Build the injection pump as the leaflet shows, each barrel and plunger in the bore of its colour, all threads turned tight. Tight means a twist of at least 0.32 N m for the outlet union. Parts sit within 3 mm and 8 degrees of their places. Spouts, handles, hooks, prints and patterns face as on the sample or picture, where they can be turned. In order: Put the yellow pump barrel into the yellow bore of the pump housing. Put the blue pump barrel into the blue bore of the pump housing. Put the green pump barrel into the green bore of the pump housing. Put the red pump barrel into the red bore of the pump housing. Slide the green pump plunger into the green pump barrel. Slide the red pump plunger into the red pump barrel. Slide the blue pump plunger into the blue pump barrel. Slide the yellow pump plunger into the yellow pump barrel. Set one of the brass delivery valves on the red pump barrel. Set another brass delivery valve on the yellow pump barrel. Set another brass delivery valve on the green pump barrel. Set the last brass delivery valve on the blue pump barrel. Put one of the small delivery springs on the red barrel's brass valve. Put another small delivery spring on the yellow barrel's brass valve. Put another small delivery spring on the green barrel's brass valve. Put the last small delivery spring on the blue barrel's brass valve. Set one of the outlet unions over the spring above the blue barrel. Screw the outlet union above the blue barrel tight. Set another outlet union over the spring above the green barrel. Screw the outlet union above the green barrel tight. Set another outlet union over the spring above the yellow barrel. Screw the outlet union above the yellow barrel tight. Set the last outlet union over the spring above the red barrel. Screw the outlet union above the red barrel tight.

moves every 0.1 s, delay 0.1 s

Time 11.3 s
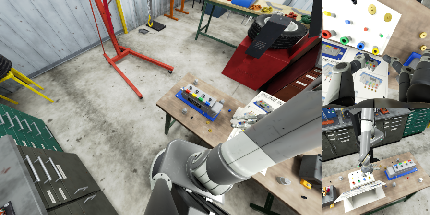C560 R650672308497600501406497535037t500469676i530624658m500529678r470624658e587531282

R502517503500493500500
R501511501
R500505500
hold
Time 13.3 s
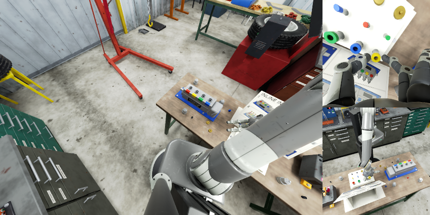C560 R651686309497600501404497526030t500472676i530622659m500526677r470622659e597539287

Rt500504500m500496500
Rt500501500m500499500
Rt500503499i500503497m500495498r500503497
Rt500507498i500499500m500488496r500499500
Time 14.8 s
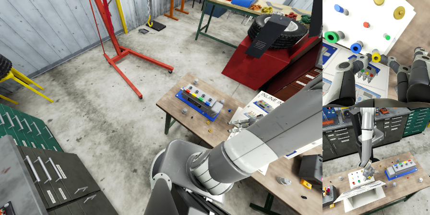C560 R651685309497600501403497526019t500477675i530609670m500520677r470609670e596538287

R490469509500494500500
R481465517500493500500
R474466525500493500500
R470468529499494500500
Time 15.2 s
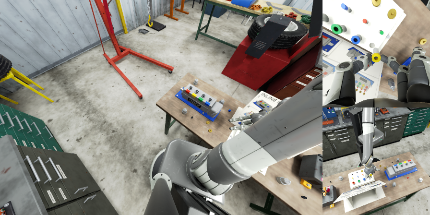C560 R646673313497600501402497519019t500477675i530606672m500520677r470606671e587532283

R468471531499495500500
R467473532500495501500
R467474532500495501500
R467476532500494500500
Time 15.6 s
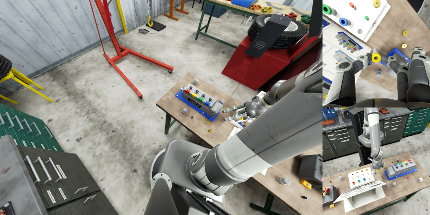C560 R632660327498600500401498510019t500477675i530606672m500520677r470606672e575526280

R466478533500493500500
R465480534500494501500
R464483535500494501500
R464485535500493500500
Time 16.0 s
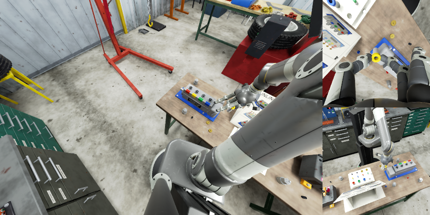C560 R617650341498600500400498501019t500477675i530606672m500520677r470606672e568524278

R463487535500493500500
R463489536500494501500
R463491536500494501500
R463494536501494500500
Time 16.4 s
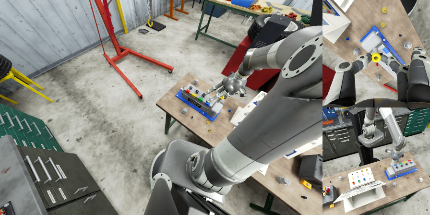C560 R600644357498600499400498491019t500477675i530606672m500520677r470606672e564525282

R463496536501494500500
R463499536500494501500e492508522
R463503535500494501500
R468509531501494500500
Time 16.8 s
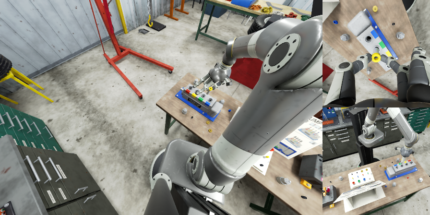C560 R584643373497600499402497482019t500477675i530606672m500520677r470606672e561527290

R475513524501495500500
R485514515501496500500
R494512507
R499507501
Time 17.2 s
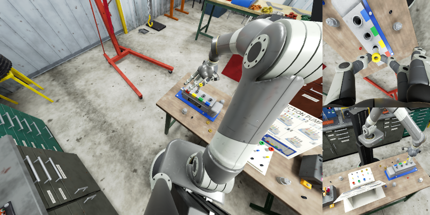C560 R572648384498600499403498474019t500477675i530606672m500520677r470606672e559532299

hold
hold
R500499499
hold
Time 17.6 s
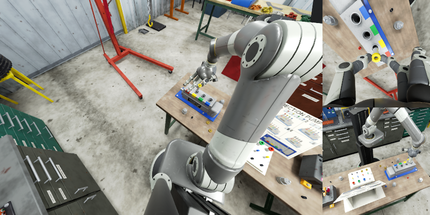C560 R572650384498600500404498474019t500477675i530606672m500520677r470606672e559532300

hold
hold
R501504500
R501510500
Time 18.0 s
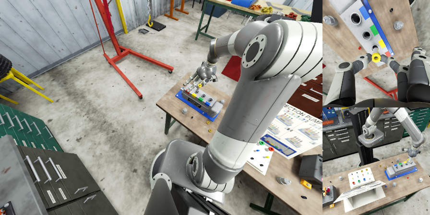C560 R572650384498600500404498474019t500477675i530606672m500520677r470606672e559532299

R501514500
R500514500
R500511500
R500509500
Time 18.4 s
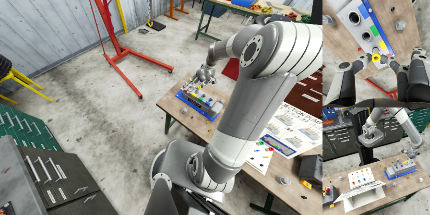C560 R572655384498600499404498474019t500477675i530606672m500520677r470606672e560534302

R500514500
R500519500
R500518500
R500512499
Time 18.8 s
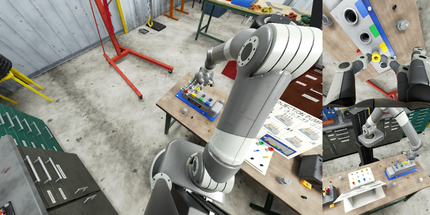C560 R572662384498600499404497474019t500477675i530606672m500520677r470606672e561536305

R500505499
hold
hold
hold
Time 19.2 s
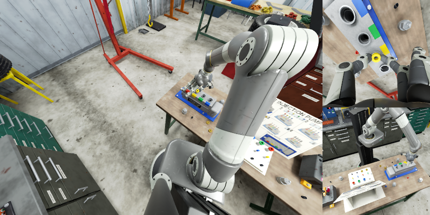C560 R572665384498600500404498474019t500477675i530606672m500520677r470606672e561537306

hold
R500500500t500505499m500492498
Rt500499500i500501500m500499500r500501500
Rt500498500m500501500
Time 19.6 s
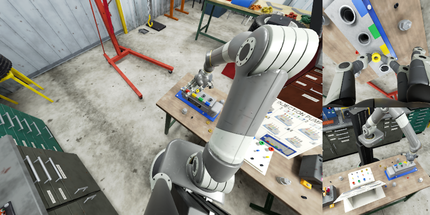C560 R572665384498600500404498474020t500477675i530606672m500520677r470606672e561537306

Rt500497500m500503500
Rt500497500i500501500m500504500r500501500
Rt500496500
Ri500503498m500503500r500503498
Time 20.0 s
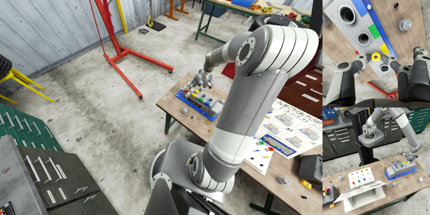C560 R572665384498600500404498474025t500474675i530607671m500523678r470607671e561537306

Ri500508494m500503500r500508494
Rt500498500i500511492r500511492
Rm500502500
Ri500514489r500514489
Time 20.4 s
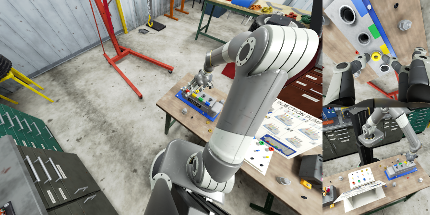C560 R572665384498600500404498474032t500471675i530610669m500527678r470610669e561537306

hold
hold
R500495499500501500500i500505496r500505496
R502489498t500498500m500502500
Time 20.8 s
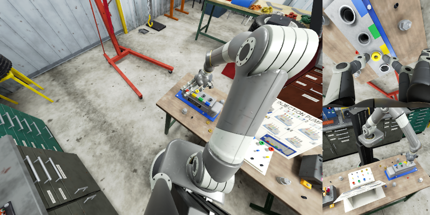C560 R572665384498600500404498474034t500470676i530622659m500528678r470622659e561537306

R508485491500503500500
R515484483500506500500i500501499r500501499
R522487475500510500500
R527491470499513500500
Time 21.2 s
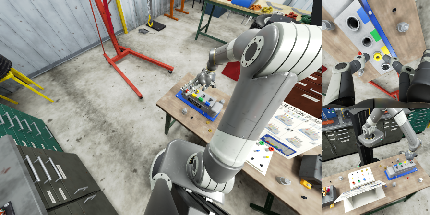C560 R576660380498600500402498479037t500469676i530624657m500529678r470624657e561534301

R533496467499513501500
R536499466500512500500
R538500464500510500500
R537501464499508500500
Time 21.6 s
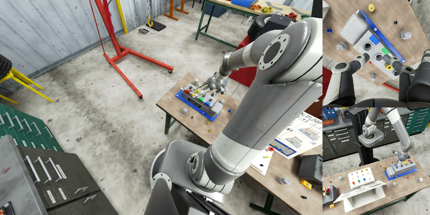C560 R590657366497600501400497498037t500468676i530625657m500529678r470625657e564529292

R537503465499508500500
R537503465500507500500
R537503464500506500500
R538503464499506500500
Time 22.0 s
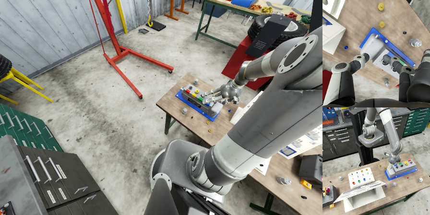C560 R606658350497600501401497510037t500468676i530625657m500529678r470625657e568527285

R538504466499506500500e508500495
R538504466500506499500
R537504465500506499500
R537505464499506500500
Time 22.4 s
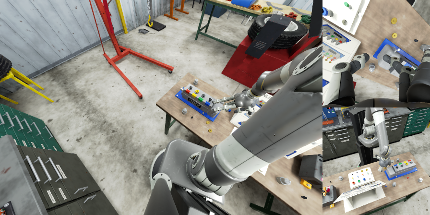C560 R623660335497600501402497519038t500468676i530625657m500529678r470625657e572526281

R538507465499506500500
R538508466500507499500
R537509466500508499500
R536510466500509500500
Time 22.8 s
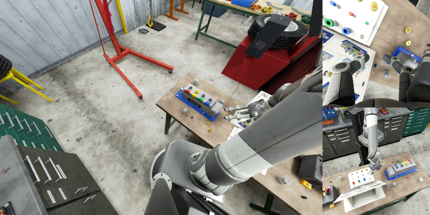C560 R640663319497600501404497529038t500468676i530625657m500529678r470625657e579528280

R536515466499510500500
R535518468500511499500
R528522473500510499500
R520523480500508499500
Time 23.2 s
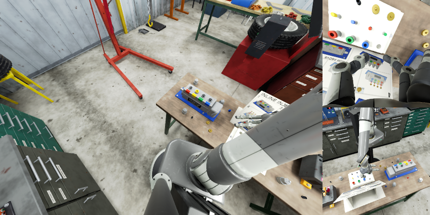C560 R656669305497600501410497543038t500468676i530625657m500529678r470625657e590532280

R511520489
R505514496500501499500
R501507500
hold
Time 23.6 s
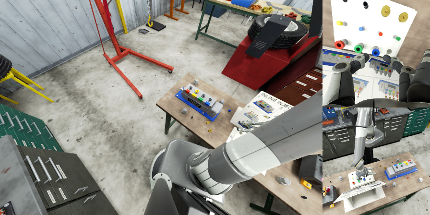C560 R662678299497600502413497550038t500468676i530625657m500529678r470625657e598537281

hold
hold
hold
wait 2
R500503500e500502505
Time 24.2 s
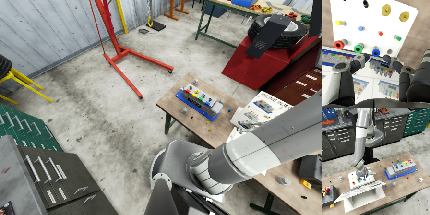C560 R662678299498600502413497550038t500468676i530625657m500529678r470625657e598537281

R500507500
R499513500
R499517500t500503500m500497500
R500515500i500499501m500496499r500499501
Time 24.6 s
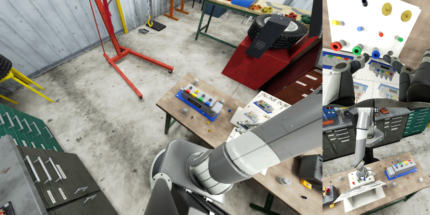C560 R662681299498600501413497550038t500468676i530625657m500529678r470625657e600539283

R500510500i500500499m500497500r500500499
R500504500t500503499i500499501m500496499r500499501
Rt500507498i500495504m500490497r500495504
Rt500501500i500501500m500498500r500501500
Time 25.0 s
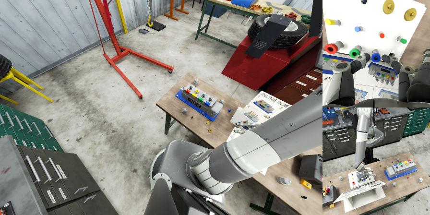C560 R662686299498600502413497550030t500472675i530624657m500525677r470624657e602541284

Rt500504499i500497503m500495499r500497503
Rt500506499i500493506m500491498r500493506
Rt500510497i500492506m500486495r500492506
Ri500492506r500492506
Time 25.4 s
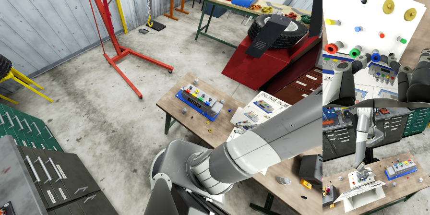C560 R662686299498600502413497550021t500475675i530619662m500520676r470619662e602541284

Rt500510498i500492506m500487496r500492506
Ri500492505r500492505
Ri500492505r500492505
Rt500510497i500494504m500486495
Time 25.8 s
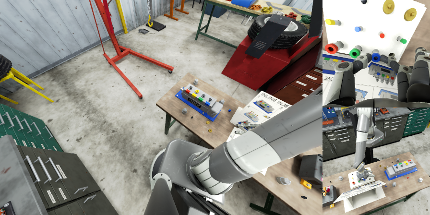C560 R662686299498600502413497550020t500476675i530609669m500520677r470609669e602541284

Ri500493504m500485495r500493504
R500497500r500493504
R500492500i500497502
R498483502500498500500i500497501r500496502
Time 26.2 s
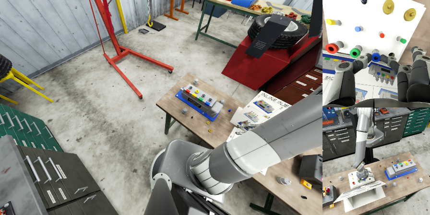C560 R662685299498600502413497550020t500477675i530601674m500520677r470601674e602541284

R495474505500493500500
R488468512500488500500
R478467521500486500500t500510497i500497501m500484495r500498501
R471470528499487500500i500496502r500498501
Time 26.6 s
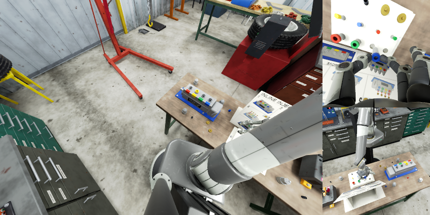C560 R658674303498600502408498538020t500477675i530599675m500520677r470598675e595535281

R468474532499489501500
R468477533500491501500
R468479533500492500500
R466480534500492500500
